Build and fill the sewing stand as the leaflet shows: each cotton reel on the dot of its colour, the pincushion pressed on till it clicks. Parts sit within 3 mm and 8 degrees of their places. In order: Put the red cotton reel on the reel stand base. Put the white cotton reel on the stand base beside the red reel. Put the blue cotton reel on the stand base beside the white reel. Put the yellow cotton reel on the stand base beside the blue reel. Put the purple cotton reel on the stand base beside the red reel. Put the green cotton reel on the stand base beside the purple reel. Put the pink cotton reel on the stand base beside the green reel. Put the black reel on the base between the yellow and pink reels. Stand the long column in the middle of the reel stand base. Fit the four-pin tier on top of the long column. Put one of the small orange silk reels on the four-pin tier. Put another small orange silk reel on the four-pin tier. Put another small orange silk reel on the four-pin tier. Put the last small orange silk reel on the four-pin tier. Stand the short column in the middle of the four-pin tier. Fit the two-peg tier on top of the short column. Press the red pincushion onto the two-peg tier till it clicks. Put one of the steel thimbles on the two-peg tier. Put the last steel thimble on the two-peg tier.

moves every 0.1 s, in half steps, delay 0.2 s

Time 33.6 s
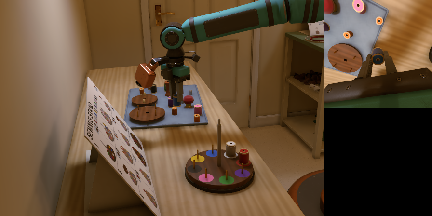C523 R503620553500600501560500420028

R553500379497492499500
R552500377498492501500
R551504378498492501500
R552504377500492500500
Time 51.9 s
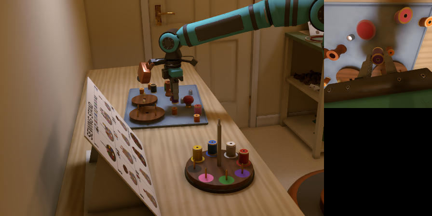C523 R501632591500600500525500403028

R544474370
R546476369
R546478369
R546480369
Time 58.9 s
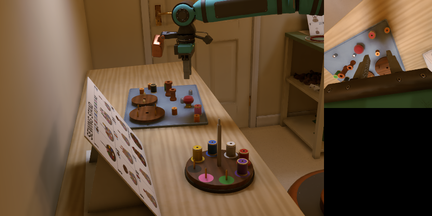C523 R513606580500600499478499402042

R468510628502516499500
R468512628500516500500
R468516628500516500500
R468520628501516502500
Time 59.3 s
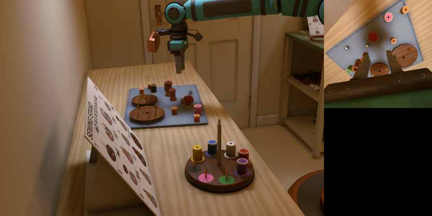C523 R507607602500600500469500405042

R469524625503514501500
R468530623503514501500
R470536622502514499500
R470546618502516499500
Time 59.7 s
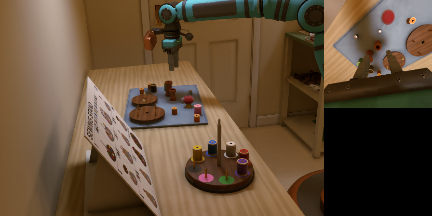C523 R501611624500600499461499408042

R473556612500514500500
R477570598501512502500
R482578582501508502500
R490574553
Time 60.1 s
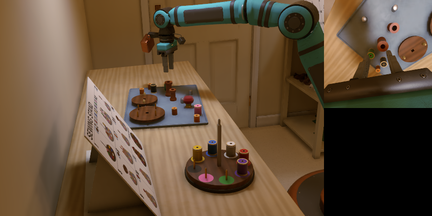C523 R495620645500600499452499412042

R494560528502502499500
R500534509
hold
hold
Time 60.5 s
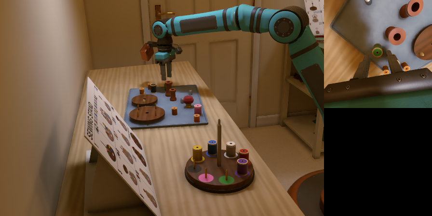C523 R493633654500600500450500413042

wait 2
R502500499
R502508499
R502520499501500502500
R503528501
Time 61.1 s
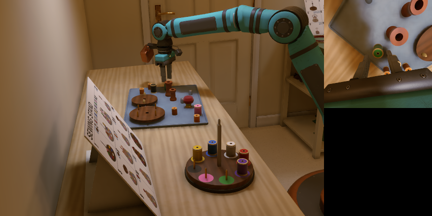C523 R493634654501600500450500413042

R503532501
R503526501
R502518499
R502508499
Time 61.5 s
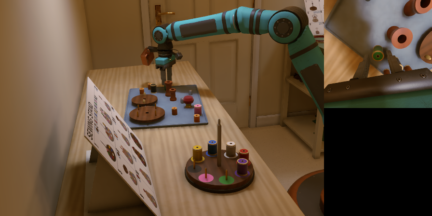C523 R493639654500600500450500413042

R504504498500500500481
hold
hold
hold
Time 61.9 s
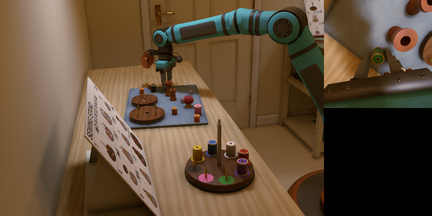C523 R493641654500600500450500413032

R502492499
R502472499500500500493
R505444497500500500504
R516412487
R529394473
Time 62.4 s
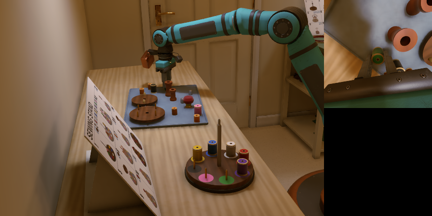C523 R493641654500600500450500413029

R549396451
R565408431
R575426415
R578438404
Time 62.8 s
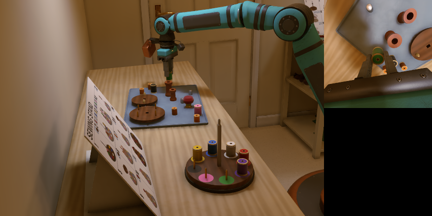C523 R497625650500600500450500413029

R577450398
R578456395
R574462393
R571466387
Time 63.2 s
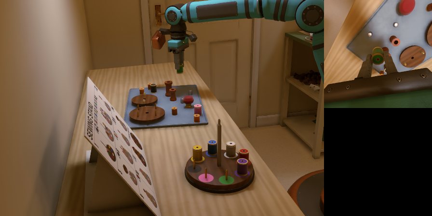C523 R510614635500600501450500413029

R568470385
R563474380
R561476380
R557480377
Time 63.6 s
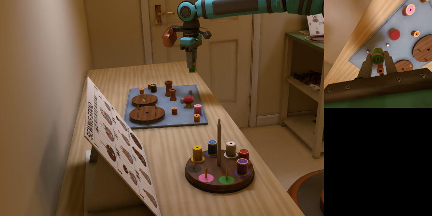C523 R522608616500600501450501413029

R554482376
R551484374
R545488372
R542490369
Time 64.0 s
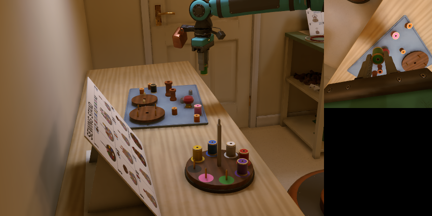C523 R532605594500600501450501413029

R537492369
R532494368
R529496367
R524496365
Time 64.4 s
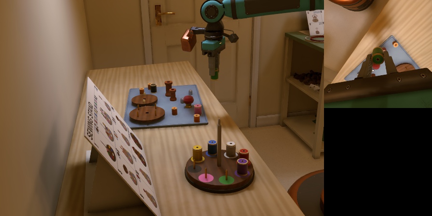C523 R539604572500600501450501413029

R519500365
R515500365
R512504365
R506506363
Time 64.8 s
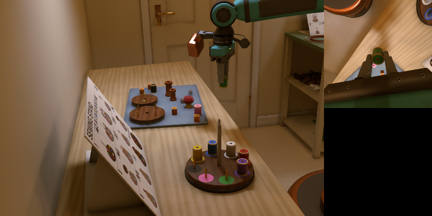C523 R543603549500600501450501413029

R502508363
R498510363
R494512365
R490514365
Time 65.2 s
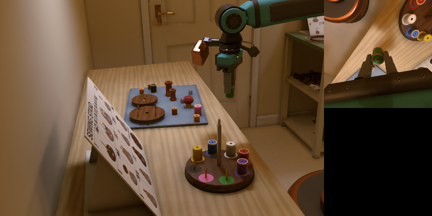C523 R545605525500600501450501413029

R483518366
R479522366
R475526368
R472530370
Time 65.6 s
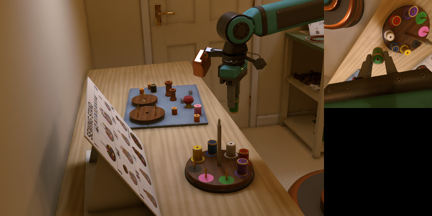C523 R543608502500600501450501413029

R466534373498502501500
R462540377
R459552384
R462558398
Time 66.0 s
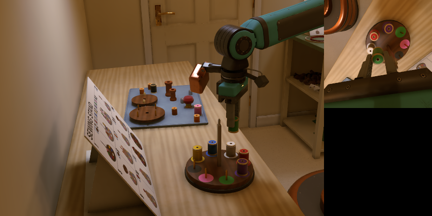C523 R539613480500600501450500414029

R470560426
R481552456
R491532480
hold
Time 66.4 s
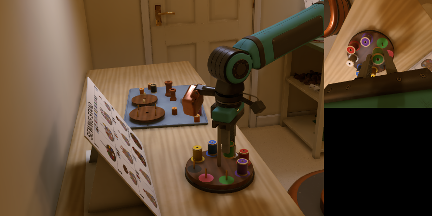C523 R532622461500600501449500414029

R500502500500500500500
hold
hold
hold
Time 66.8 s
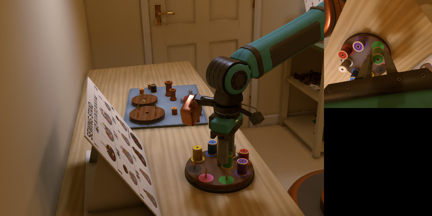C523 R531627459499600500449500414029

R501506502
R499516503
R499524503
R498528501
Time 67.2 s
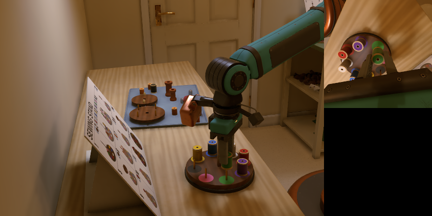C523 R531627459500600500449500414029

R501534502
R503538501
R503536501
R503526501
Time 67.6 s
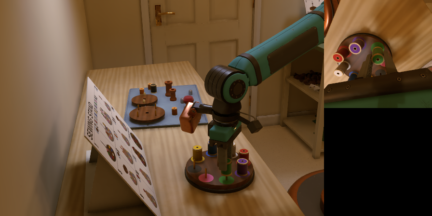C523 R531633459500600500449500414029

hold
hold
hold
R500500500499500498513
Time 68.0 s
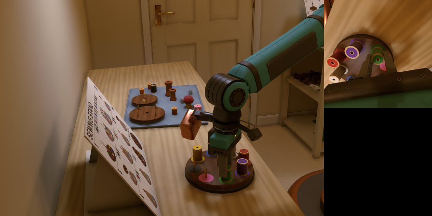C523 R531638459500600500449500414029

hold
hold
hold
R503492501
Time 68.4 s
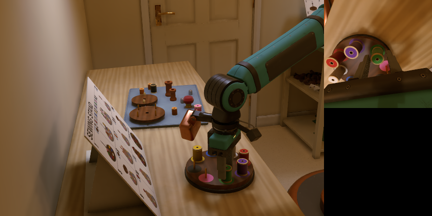C523 R531638459500600500449500414042

R503470501
R506446506
R516422526501498502500
R527414551
R539424581500494500500
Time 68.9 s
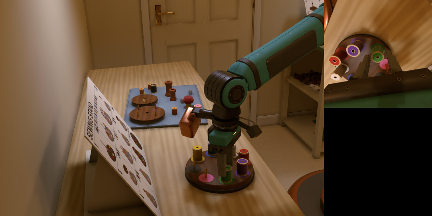C523 R531634459500600500449500414042

R546442604500494500500
R546462621500492500500
R542476627500492500500
R535484631500490500500
